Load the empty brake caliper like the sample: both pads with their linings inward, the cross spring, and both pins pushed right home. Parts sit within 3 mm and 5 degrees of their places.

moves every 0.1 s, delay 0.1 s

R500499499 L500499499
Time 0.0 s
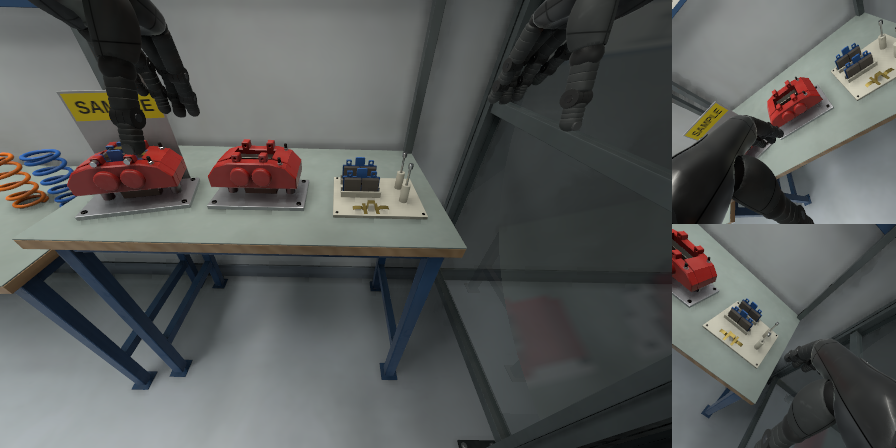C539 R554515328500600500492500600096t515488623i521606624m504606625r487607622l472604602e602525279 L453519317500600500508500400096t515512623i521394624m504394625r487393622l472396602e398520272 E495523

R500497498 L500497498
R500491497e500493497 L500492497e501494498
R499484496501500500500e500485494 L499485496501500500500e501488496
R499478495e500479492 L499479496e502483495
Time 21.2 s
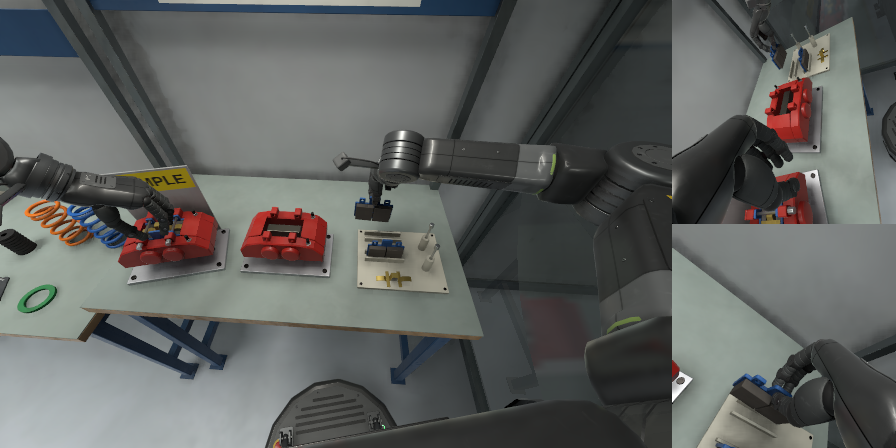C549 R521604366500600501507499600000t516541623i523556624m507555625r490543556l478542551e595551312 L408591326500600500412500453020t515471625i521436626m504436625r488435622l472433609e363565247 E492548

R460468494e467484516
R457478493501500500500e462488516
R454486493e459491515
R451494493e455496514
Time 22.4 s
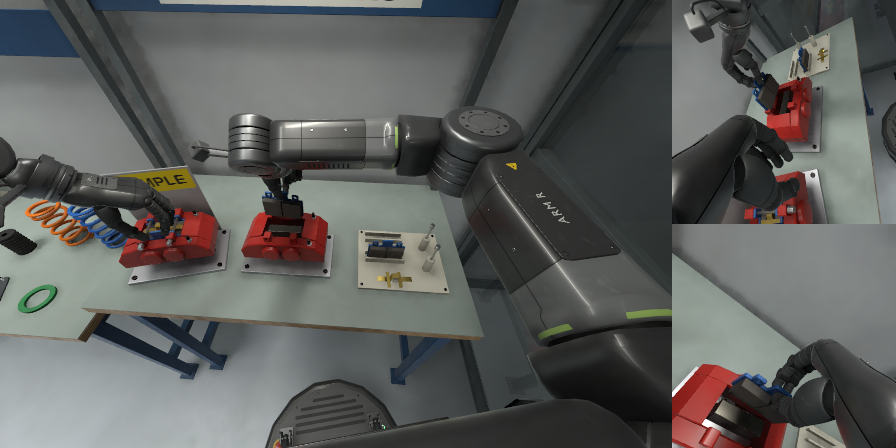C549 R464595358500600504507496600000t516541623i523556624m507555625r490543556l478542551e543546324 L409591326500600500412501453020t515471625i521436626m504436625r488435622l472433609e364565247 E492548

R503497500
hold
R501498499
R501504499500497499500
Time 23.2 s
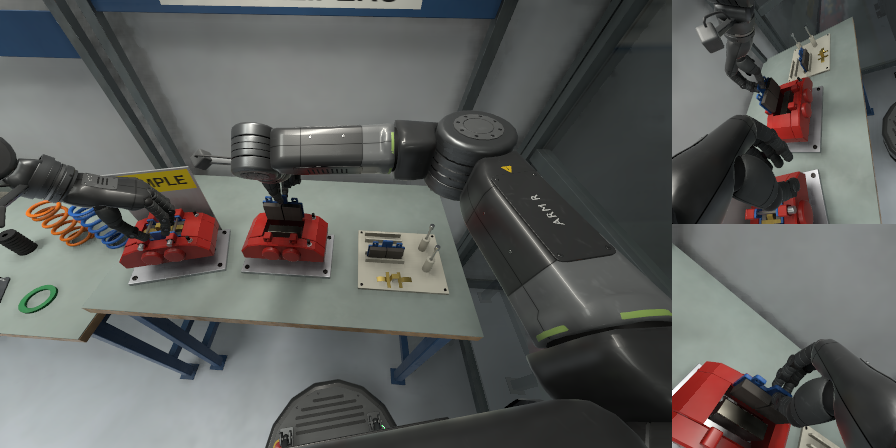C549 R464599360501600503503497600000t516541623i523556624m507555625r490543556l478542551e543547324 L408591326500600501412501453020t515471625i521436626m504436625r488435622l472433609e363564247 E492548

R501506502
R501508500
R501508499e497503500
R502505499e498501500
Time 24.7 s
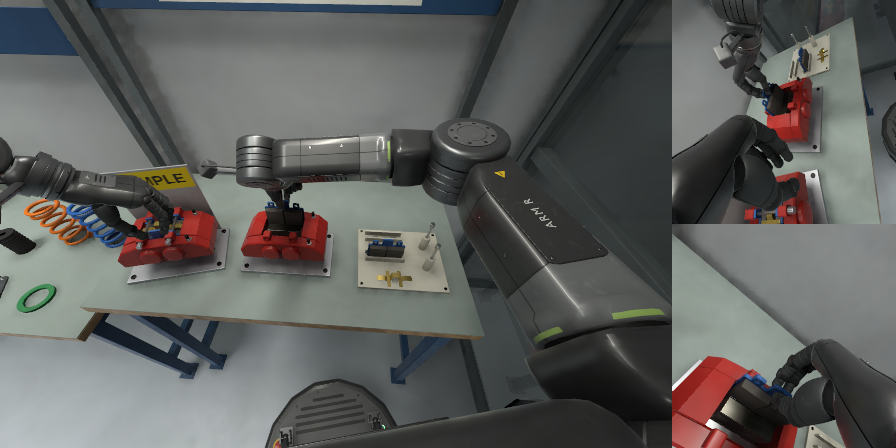C549 R464605361502600503503497600000t516541623i524556625m507555625r490543556l478542551e542550324 L408590326500600501412501453020t515471625i521436626m504436625r488435622l472433609e363565247 E492548

R501517499
R501516499
R501512499
R501506499
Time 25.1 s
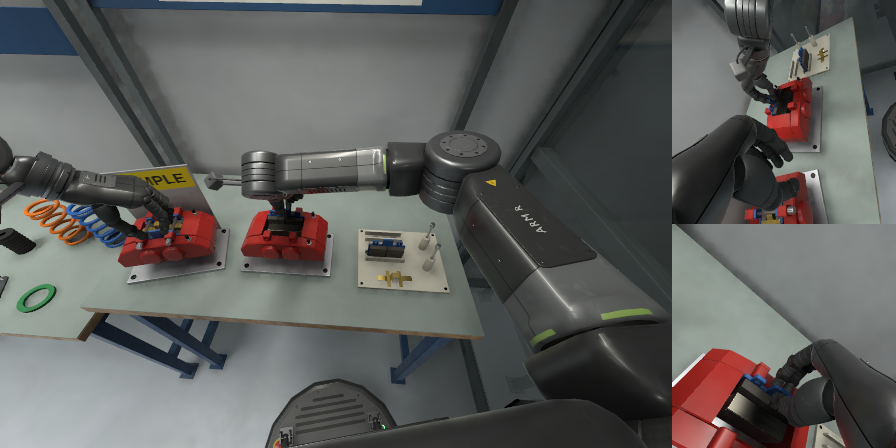C549 R464613360502600502502498600000t516541623i524556625m507555625r490543556l478542551e542555324 L408590326500600500412501453020t515471625i521436626m504436625r488435622l472433609e363565247 E492548

R501505499t501511496i499495499m499493497
Rt500504499i500498500m500498499
R502500499t500499500i500501500m500501500
Rt500499500e499496500
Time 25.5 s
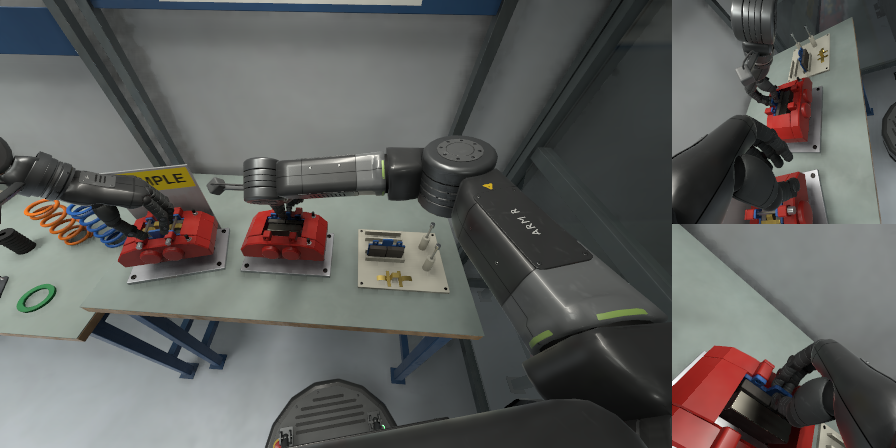C549 R464615361502600502503498600002t516539624i524557625m507556625r490543556l478542551e542556324 L408590326500600501412501453020t515471625i521436626m504436625r488435622l472433609e363565247 E492548

Rt500498500i500502500m500502500
R501499499t500498500i500503500m500502500
Rt500497500i500504500m500504500
Rt500496500m500504500r500499502l500499501
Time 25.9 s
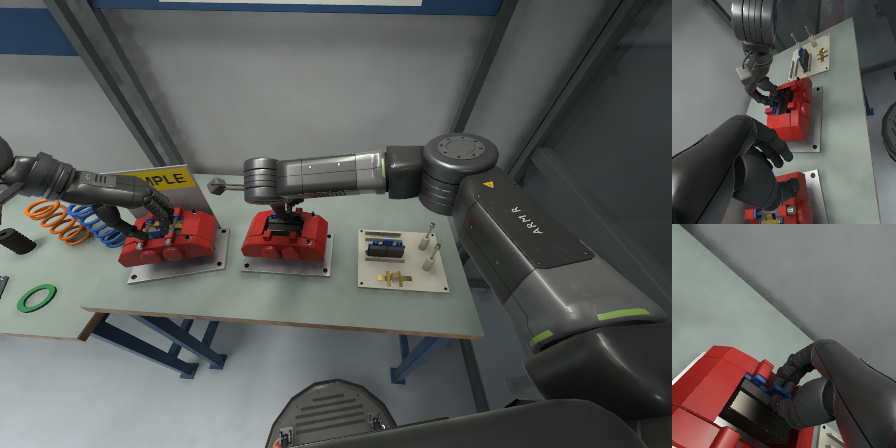C549 R464615361502600502503498600006t516537624i524559625m507558625r490543556l478542551e542555324 L408590326500600501412501453020t515471625i521436626m504436625r488435622l472433609e363565247 E492548

Rt499495500r500499504l500498504
Rm500502500r500498507l501497504
Ri500501500l501499505
Rt500498500
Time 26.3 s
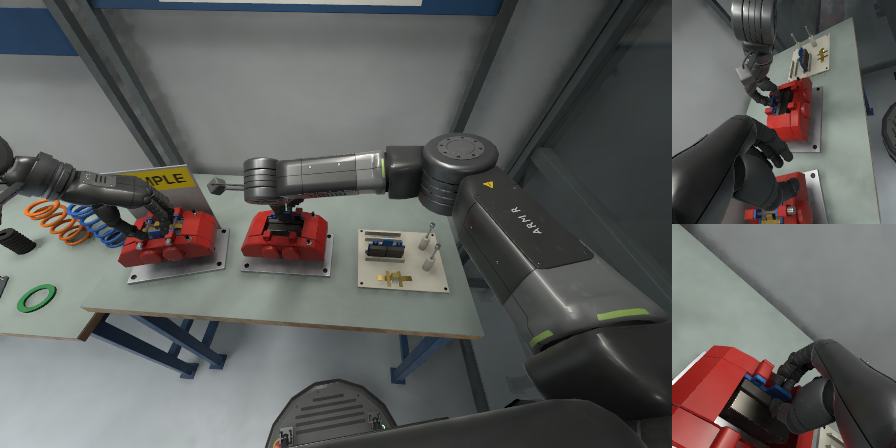C549 R464615361502600502503498600014t515532624i524562625m507562625r490541561l478539555e541555324 L408590326500600500412501453020t515471625i521436626m504436625r488435622l472433609e363565247 E492548

Rt500499501r500500502l500500503
Rt500499501r500500502
Rr500500502l500500502
Rr500500502
R501491499l501500501
R502478499
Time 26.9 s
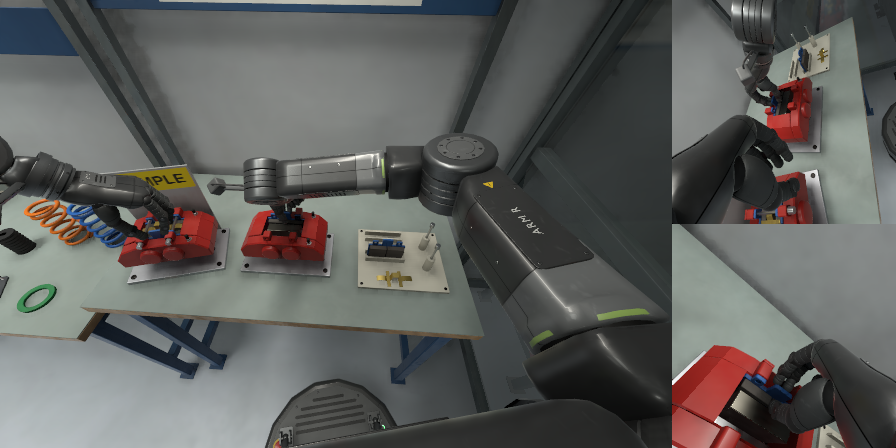C549 R464615361502600502503498600016t515531625i524563625m507562625r490540565l478539559e541555324 L408590326500600501412501453020t515471625i521436626m504436625r488435622l472433609e363565247 E492548

R504470498500497500500t500498500i500502501m500502501
R508471497500492500500
R514479496500485500500i500501500m500502500
R520485495500478500500e538490501
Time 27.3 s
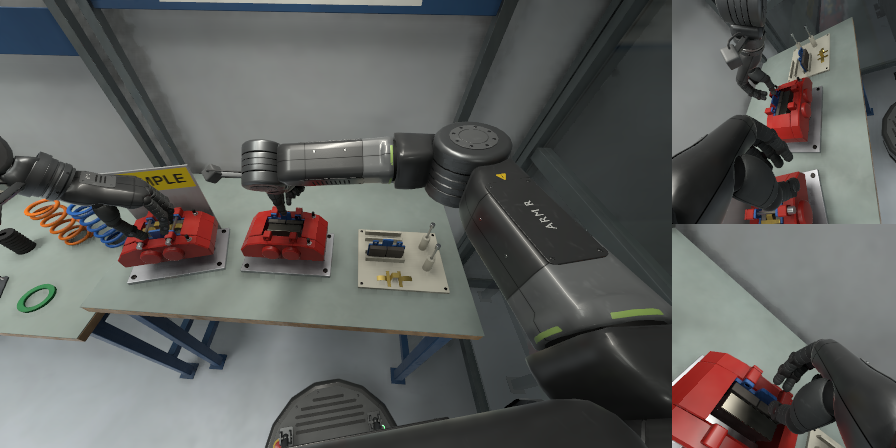C549 R466605360502600502495498600020t515529625i524564626m507564626r490540566l479539559e548550325 L409590326500600501412501453020t515471625i521436626m504436625r488435622l472433609e364565247 E492548

R525491494499473500500e547493499
R528494493499469500500e551497496
R528496492499468501500e551501493
R529496492499467501500e550501490
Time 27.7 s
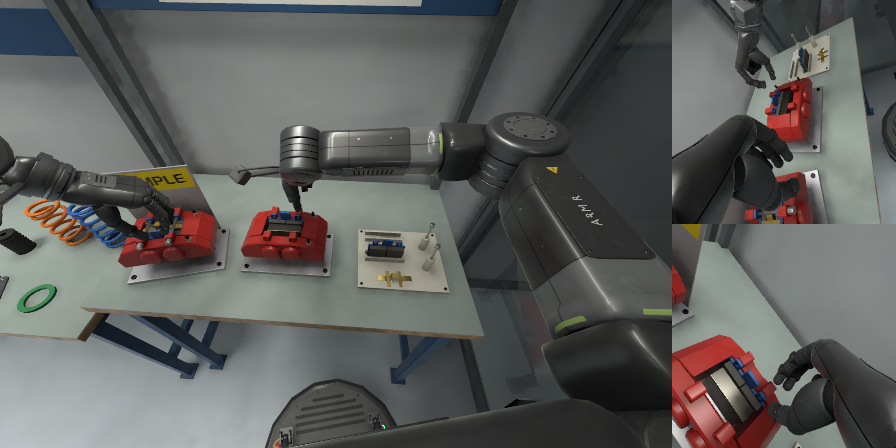C549 R476601358501600502457499590020t515529625i524564625m507565625r490540566l479539559e567548323 L408590326500600501412501453020t515471625i521436626m504436625r488435622l472433609e363565247 E492548

R529497492499467500500
R529497492499467500500
R529497493499467500500
R528498493499467501500
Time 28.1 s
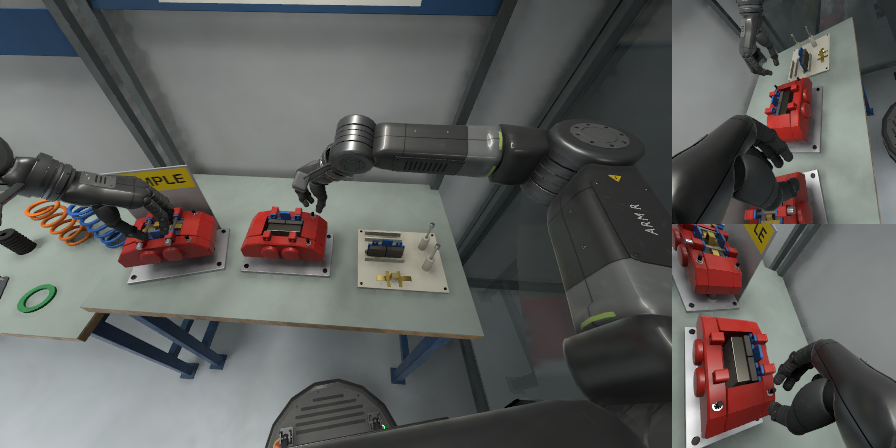C549 R487601355501600501421500562020t515529625i524564625m507565625r490540566l479539559e584549318 L408591326500600501412501453020t515471625i521436626m504436625r488435622l472433609e363565247 E492548

R528499494499467501500
R528501494499467500500
R527502495500466500500
R527504495500466500500
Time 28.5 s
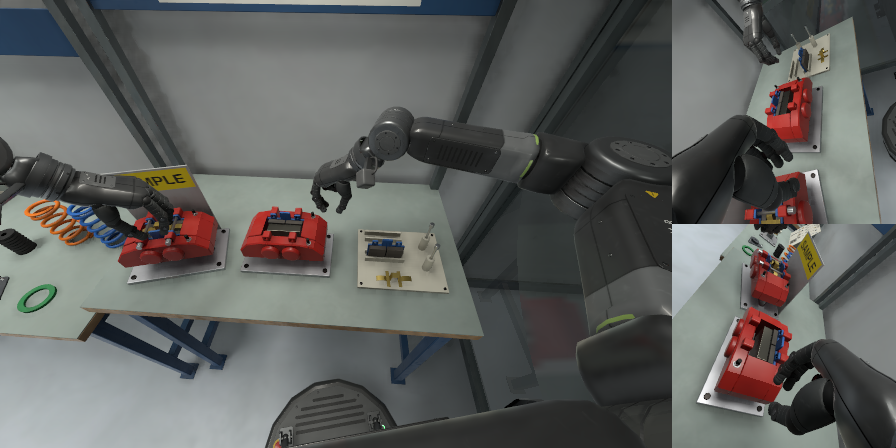C549 R497601352500600500402500521020t515529625i524564625m507565625r490540566l479539559e591554315 L408590326500600501412501453020t515471625i521436626m504436625r488435622l472433609e363565247 E492548

R526506496500466500500
R525508496500466500500e497509501
R524510497500467500500e494506503
R524512497500467499500
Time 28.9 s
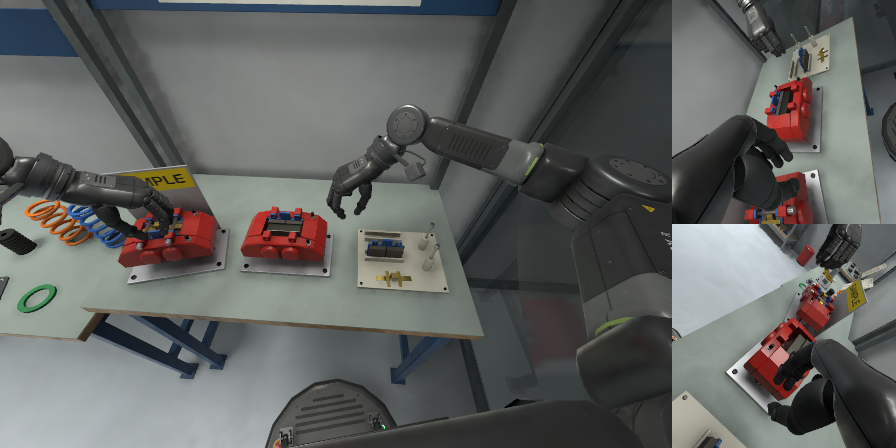C549 R506603351499600500402499479020t515529625i524564625m507565625r490540566l479539559e592558314 L408591326500600501412501453020t515471625i521436626m504436625r488435622l472433609e363565247 E492548

R524513498500467499500
R524513498500466499500
R524514498500466500500
R523513498500467500500
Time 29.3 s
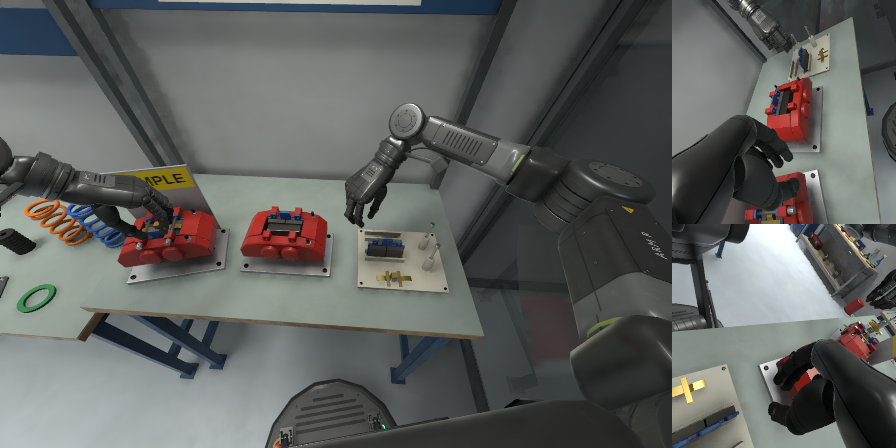C549 R516608351500600500422500438020t515529625i524564625m507565625r490540566l479539559e588561316 L408590326500600501412501453020t515471625i521436626m504436625r488435622l472433609e363565247 E492548

R523513499501467499500e486499506
R523513499501467499500
R524513499500466499500
R524514498500467499500
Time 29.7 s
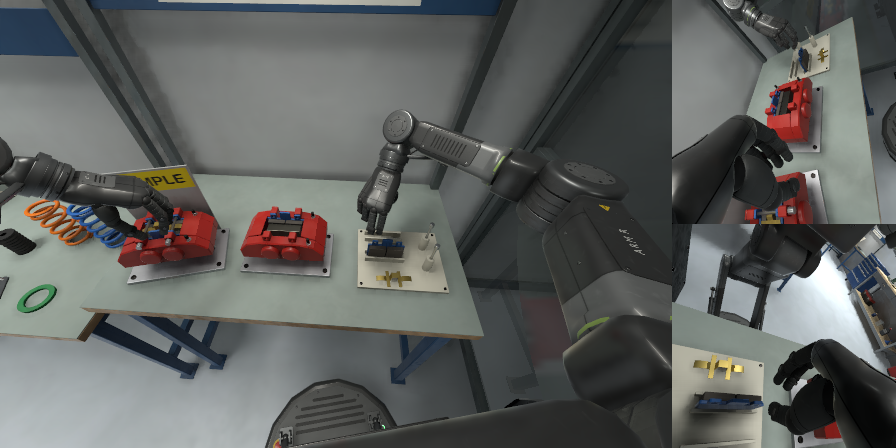C549 R525614350499600500458500409020t515529625i524564625m507565625r490540566l479539559e583562318 L408590326500600501412501453020t515471625i521436626m504436625r488435622l472433609e363565247 E492548

R519511498500474499500e493497503
R510505499500486500500
hold
hold
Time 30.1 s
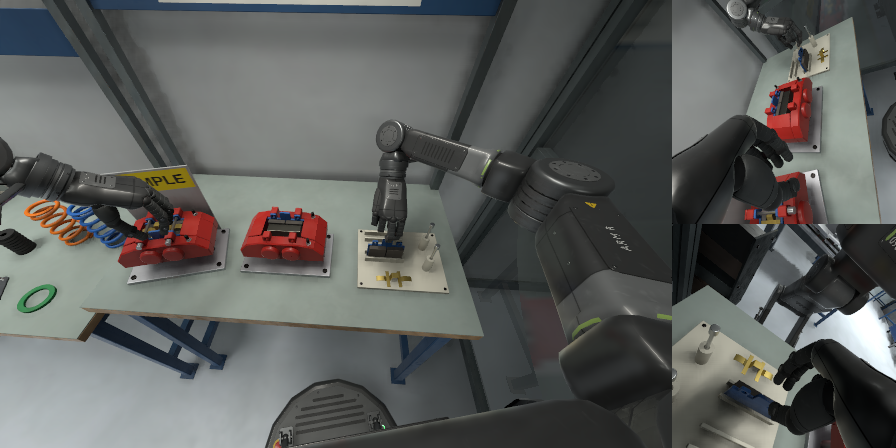C549 R532619350500600500492500400020t515529625i524564625m507565625r490540566l479539559e580562319 L408591326500600501412501453020t515471625i521436626m504436625r488435622l472433609e363565247 E492548

hold
hold
R500511499501500499500
R500522499
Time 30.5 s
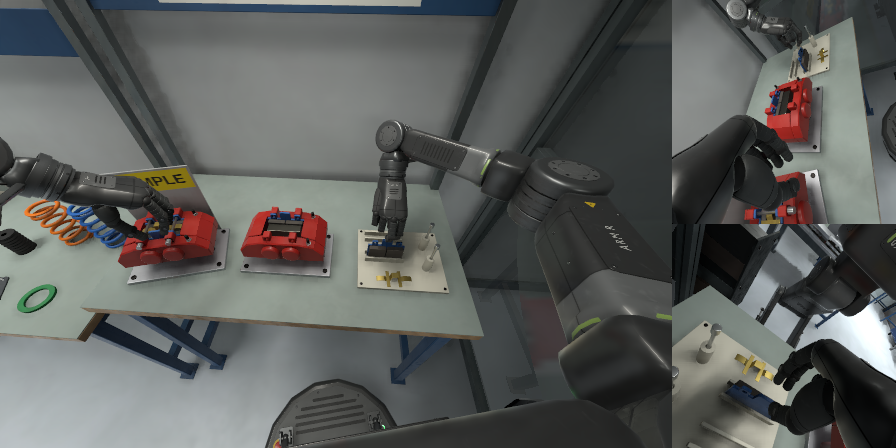C549 R532620350500600500493500400020t515529625i524564625m507565625r490540566l479539559e580562319 L408591326500600501412501453020t515471625i521436626m504436625r488435622l472433609e363565247 E492548

R500527499
R501522500t500503500i500498500m500498500
R501513499t500505499i500499500m500499500
R501506499t501510497i499496499m499496499r500500498l500500499
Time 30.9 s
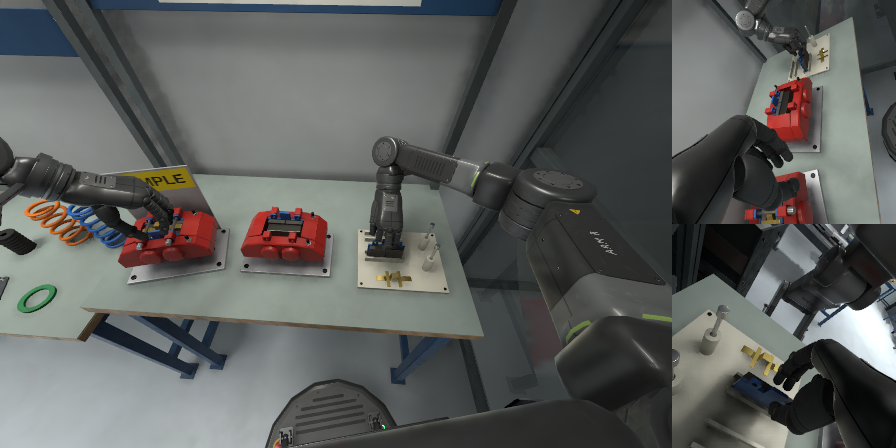C549 R532629350501600500493500400018t515530625i524563625m507564625r490540566l479539559e578566319 L408591326500600500412501453020t515471625i521436626m504436625r488435622l472433609e363565247 E492548

Rt500502500i500499500m500499500r500500501l500500501
R501500499t500505499i500497499m500497499r500500499l500500499
Rt501509497i499496498m500496498r500500497l500500497
Rt500501501i500497501m500496501r500500501l501500500
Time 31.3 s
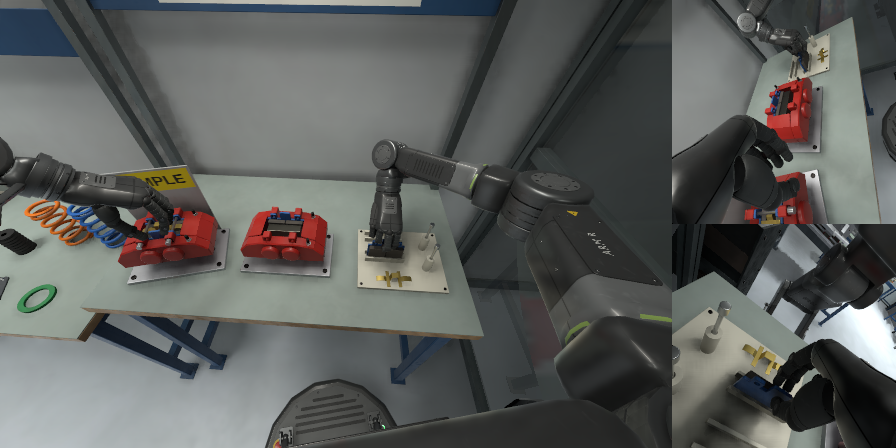C549 R532630350501600500493500400007t516538623i523559624m506560624r490540564l478539558e578567319 L408591326500600501412501453020t515471625i521436626m504436625r488435622l472433609e363565247 E492548

Rt499494501i500499501r500500502
Ri501505501m500498501
Rt500496501m500495500l500500501
Rm500495500
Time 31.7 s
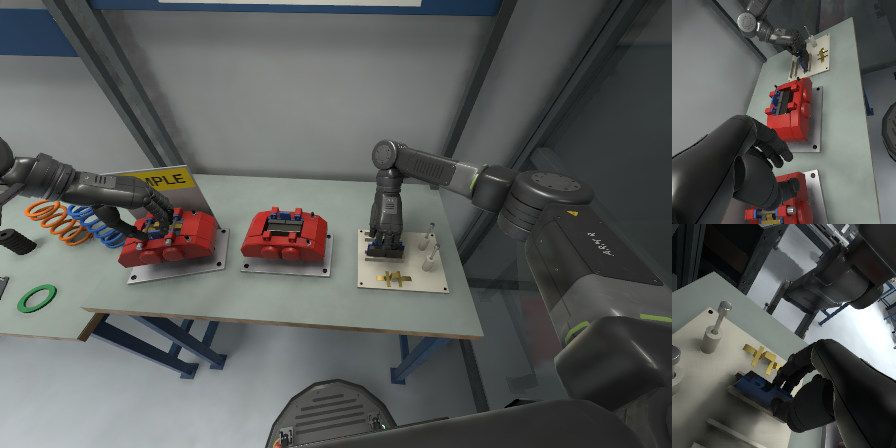C549 R532630350501600500493500400011t515533624i524561625m506557625r490540566l479539559e578567319 L408591326500600501412501453020t515471625i521436626m504436625r488435622l472433609e363565247 E492548

Rt500499500m500495500
Rt500504499i500498500m500499499r500500499
Rt501511497i499495499m499497498r500500497l500500498
Rt502518494i498491498m499494496l501500497
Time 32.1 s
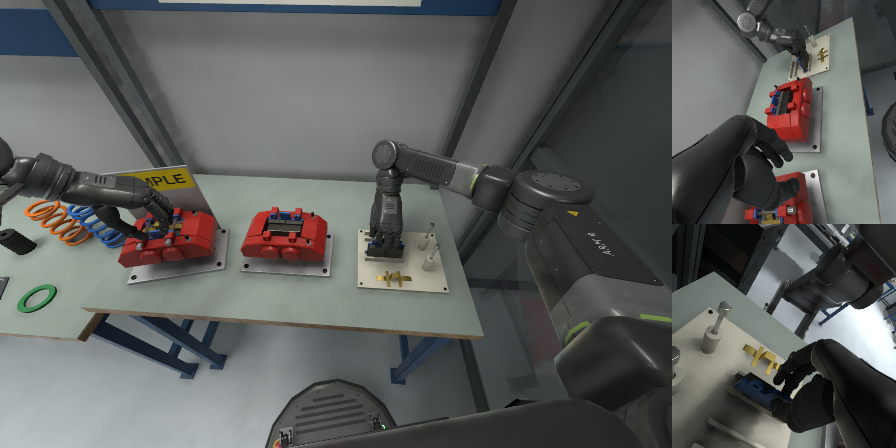C549 R532630350501600500493500400009t515534624i524562625m506553625r490540566l479539560e578567319 L408591326500600501412501453020t515471625i521436626m504436625r488435622l472433609e363565247 E492548

Rr500500497
Ri499495498m500491495r500500497l501501497
Rt501512496i500497499m500489495r500500497
Rr500500497l500500498
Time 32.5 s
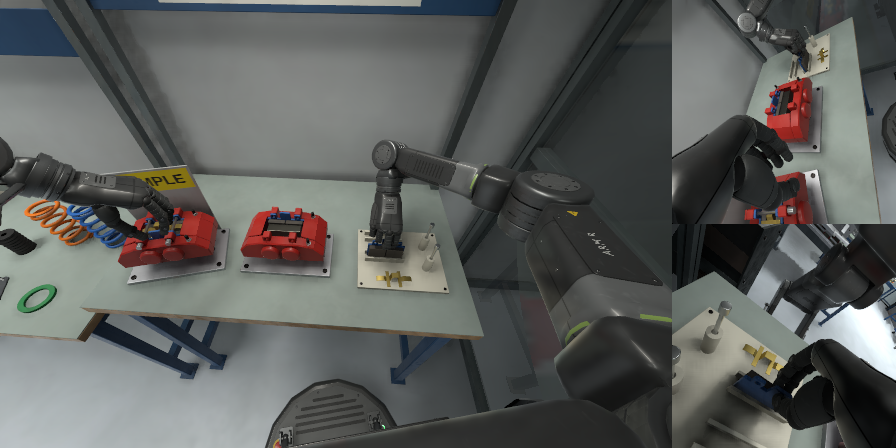C549 R532630350501600500493500400001t516539623i522556623m507554625r490540561l479540555e578567319 L408591326500600501412501453020t515471625i521436626m504436625r488435622l472433609e363565247 E492548

Rr500500497l500500498
Rt501514495i500497499m498489494l500500498
R501497500r500501497l500501498
R501489500
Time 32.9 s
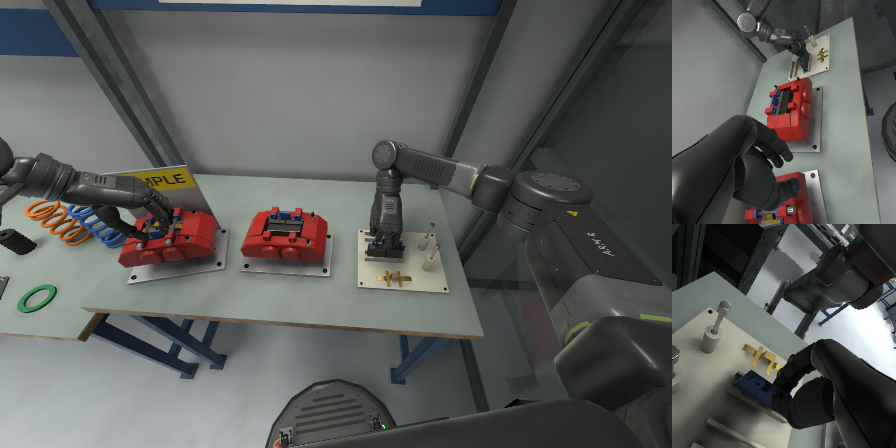C549 R532630350500600500493500400000t516539623i523555623m508554625r490540559l479540553e578567319 L408591326500600501412501453020t515471625i521436626m504436625r488435622l472433609e363565247 E492548

R500479499501502500500e504488501
R498473499501507500500r500501499l500501499e507486500
R496473499500513500500e508489499
R493476499500520500500e509494498
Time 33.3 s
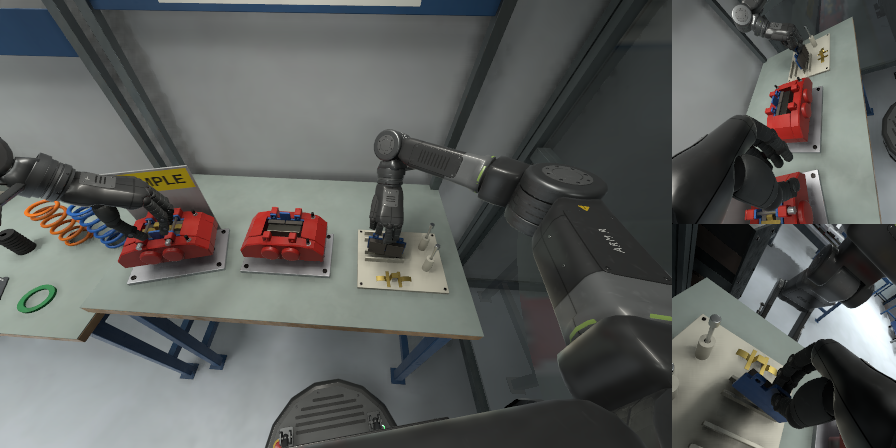C549 R531623350501600501487501401000t517540623i523557624m507553625r490541557l478541552e580564319 L408591326500600500412501453020t515471625i521436626m504436625r488435622l472433609e363565247 E492548

R490477499500525500500t499513495i499494498m498490495r500501499e512494496
R489478499500528501500e514493495
R490479499500528501500e516493494
R490479498500528501500e517494493
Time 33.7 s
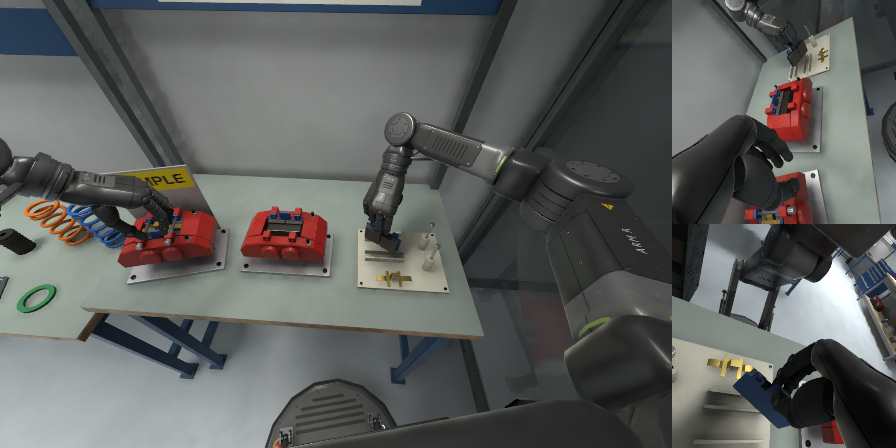C549 R527614350501600501454501411000t517539623i523556624m507553625r490542556l478542551e584561317 L408590326500600501412501453020t515471625i521436626m504436625r488435622l472433609e363565247 E492548

R489479498500529501500e518493492
R489478499500529501500
R489479499500528500500
R489479499500528500500
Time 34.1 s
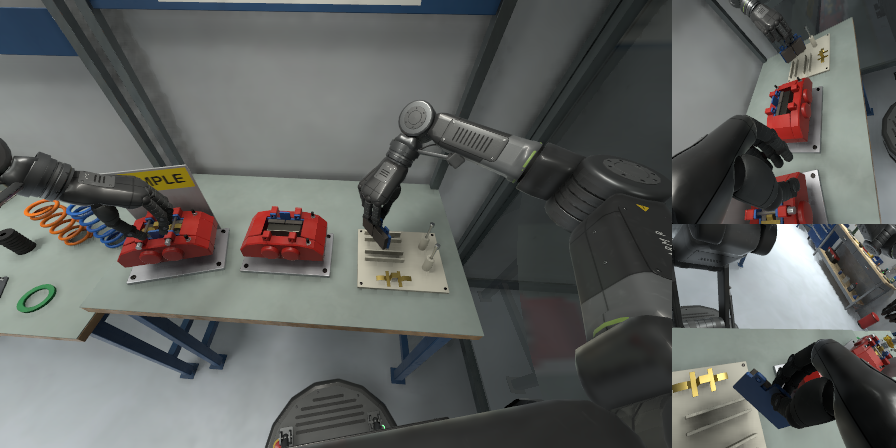C549 R522605350501600500420501440000t517539623i523556624m507553625r490542556l478542551e593557313 L408590326500600501412501453020t515471625i521436626m504436625r488435622l472433609e363565247 E492548

R489479499500528501500
R489479499500529501500
R488480498500529501500e514487491
R485482498500528500500
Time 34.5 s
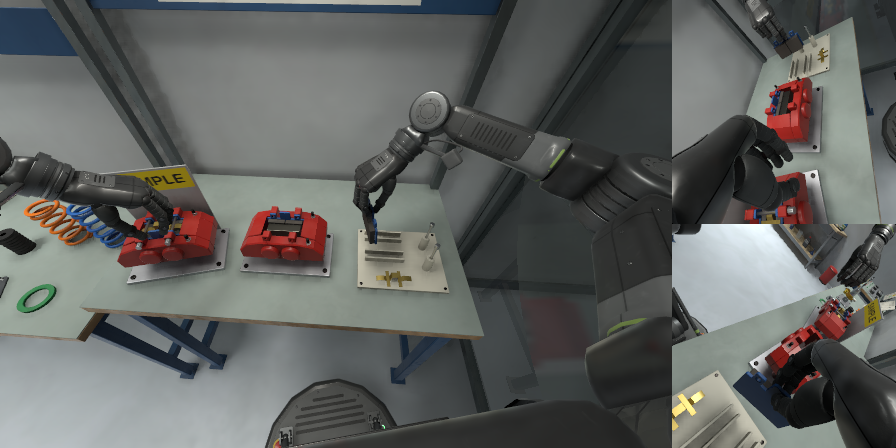C549 R517599350501600500404501472000t517539623i523556624m507553625r490542556l478542551e597555311 L408590326500600500412501453020t515471625i521436626m504436625r488435622l472433609e363565247 E492548

R483484499500528500500t498513495r499501500
R480488499500528500500
R479490499500528500500
R476492498500529500500
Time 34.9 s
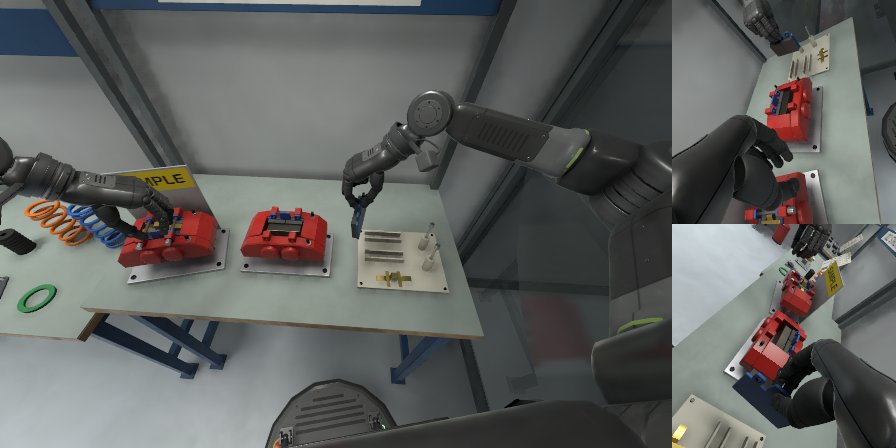C549 R510594350501600499401501511000t516539623i523556624m507553625r490543556l478542551e599550309 L408590326500600500412501453020t515471625i521436626m504436625r488435622l472433609e363565247 E492548

R474493498500529500500e488482507
R471496498500529500500e482482511
R470498499500528500500e475483513
R469499499500529500500
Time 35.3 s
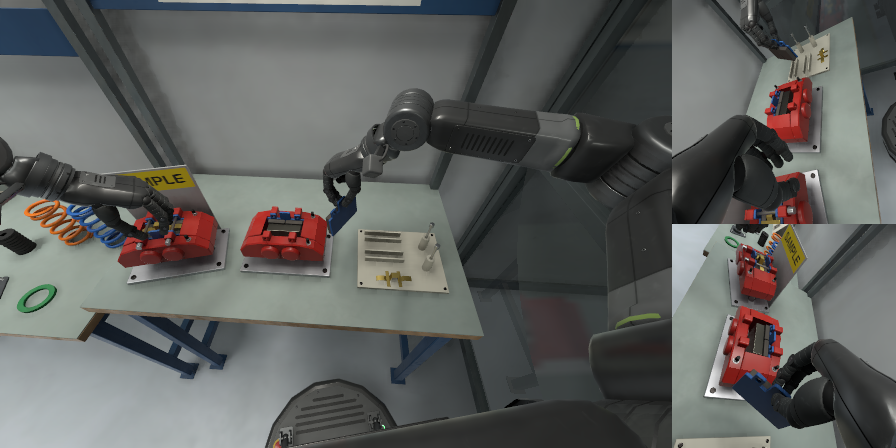C549 R497593350501600498415502553000t516539623i523556624m507553625r490543556l478542551e592542314 L408590326500600501412501453020t515471625i521436626m504436625r488435622l472433609e363565247 E492548

R469500499500529500500
R469500498500529500500
R469499498500529500500
R469499499499529500500
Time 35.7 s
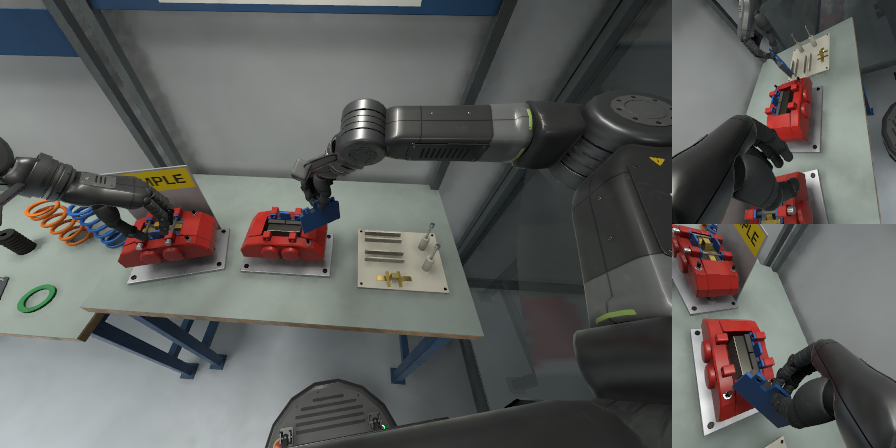C549 R486593349501600498438503579000t516539623i523556624m507553625r490543556l478542551e582539318 L408591326500600500412500453020t515471625i521436626m504436625r488435622l472433609e363565247 E492548

R469499499499529500500e448493511
R469500499500529500500e445493508
R469500499500529499500e444495505
R470499499500528499500t497512495e444495501
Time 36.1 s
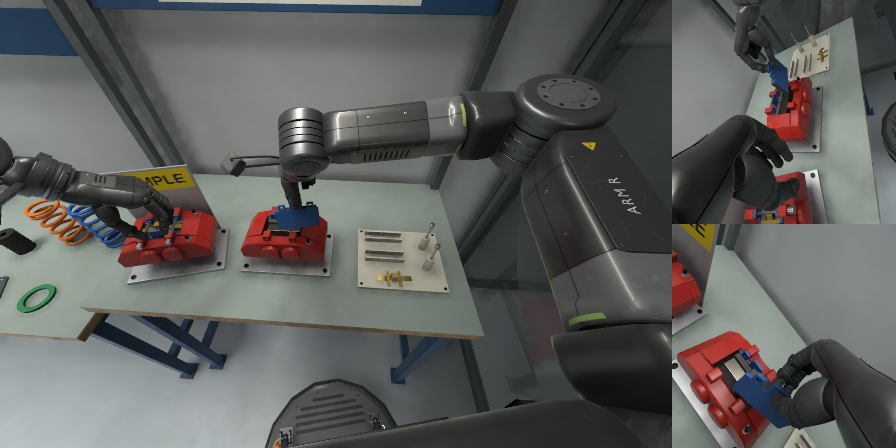C549 R471594349500600496479504598000t516539623i523556624m507553625r490543556l478542551e556537323 L408591326500600500412501453020t515471625i521436626m504436625r488435622l472433609e363565247 E492548

R472499498500526500500
R483499498500517500500
R494497498
hold
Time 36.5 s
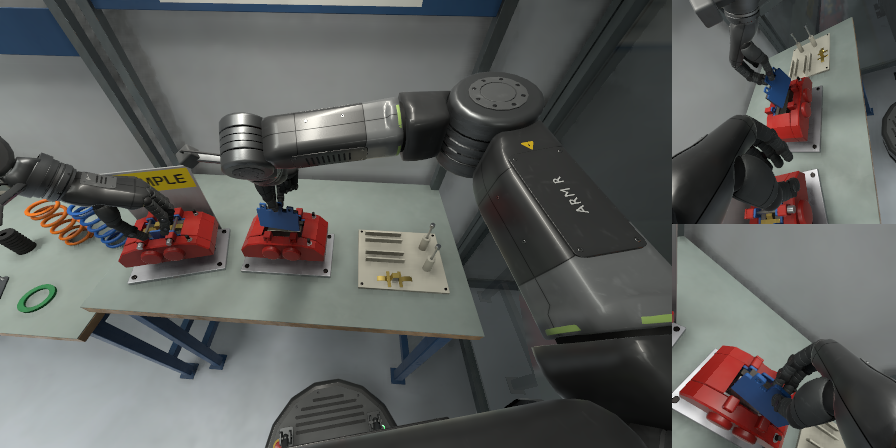C549 R464595349500600496504504600000t515539623i523556624m507553625r490543556l478542551e543536323 L409591326500600500412501453020t515471625i521436626m504436625r488435622l472433609e364565247 E492548

hold
hold
R500501499502497501500
R500503498504494502500
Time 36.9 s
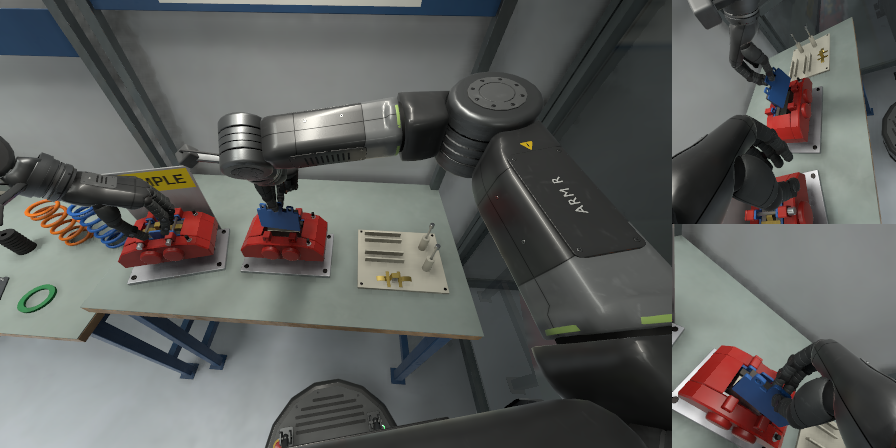C549 R463595349499600496503504600000t515539623i523556624m507553625r490543556l478542551e542536323 L408591326500600501412501453020t515471625i521436626m504436625r488435622l472433609e363565247 E492548

R502504498506493502500
R503504498505493502500
R502506497504494502500
R501507496
